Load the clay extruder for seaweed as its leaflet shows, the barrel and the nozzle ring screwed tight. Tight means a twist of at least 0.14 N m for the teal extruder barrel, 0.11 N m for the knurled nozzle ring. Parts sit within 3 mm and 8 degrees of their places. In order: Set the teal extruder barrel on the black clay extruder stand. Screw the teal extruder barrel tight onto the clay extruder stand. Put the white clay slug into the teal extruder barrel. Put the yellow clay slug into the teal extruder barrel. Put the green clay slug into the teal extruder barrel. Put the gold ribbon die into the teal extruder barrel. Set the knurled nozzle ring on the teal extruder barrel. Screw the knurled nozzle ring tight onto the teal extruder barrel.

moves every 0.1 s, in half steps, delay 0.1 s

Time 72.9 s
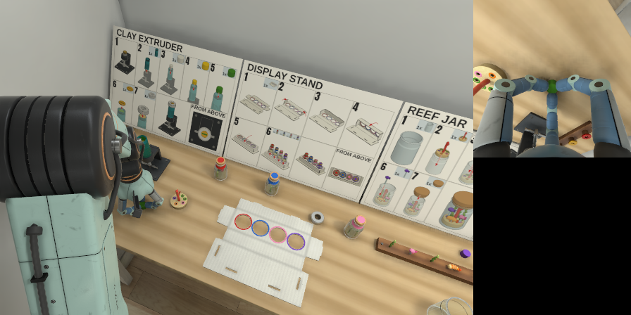C551 R443682353500600500402500521014t500485632i513507633m487507633e459555297

R500478502i497498498m503498498
R499454508i496498497m504498497
R499428520t500503498i496497497
R498408533t500504498i495497497m505497496
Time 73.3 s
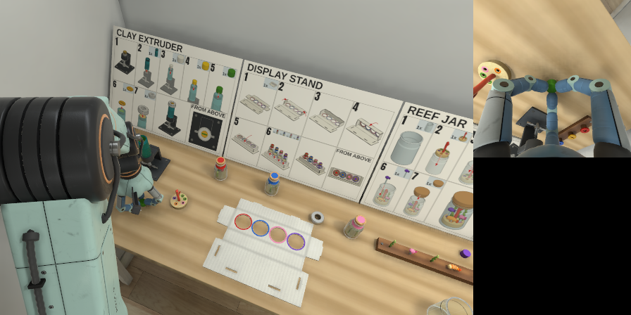C551 R443675354500600500402500521013t500484632i513507632m488507632e460552293

R500396542i494497496
R500394546m506496496
R498396557
R497406567
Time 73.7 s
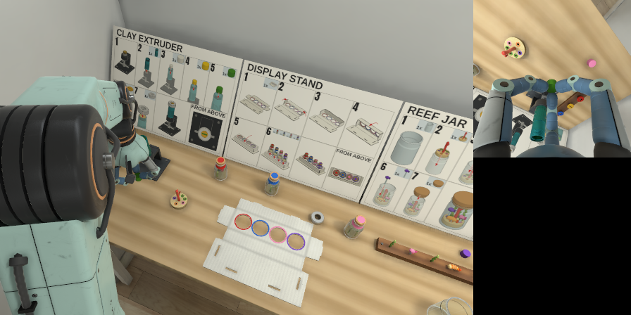C551 R443655362500600500402500521013t500485632i513507632m488507632e460550288

R498434577
R499462581
R500498573
R500526557
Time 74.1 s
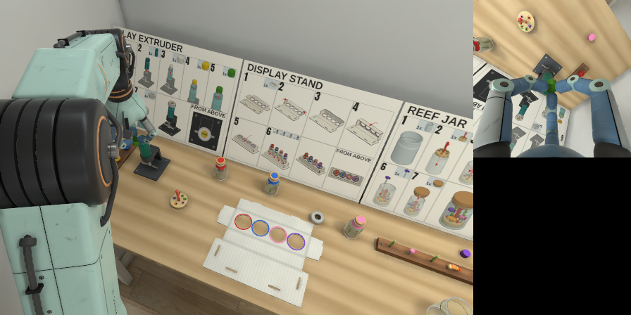C551 R443640379500600500402500521013t500484632i512507632m488507632e458556299

R500534532
R499530510
R500518500
hold
